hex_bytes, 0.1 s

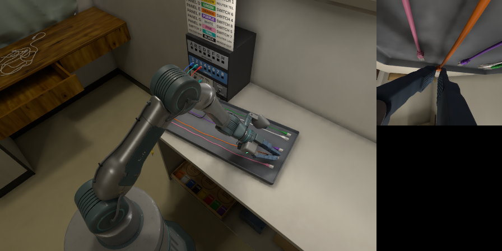R 286 878 542, 80 53 -28, 44 -20 88, 9. Base. Camera 1681, -7 77 64, 100 9 0

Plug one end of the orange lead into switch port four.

7847FA88E82C7FD809EC6800800800
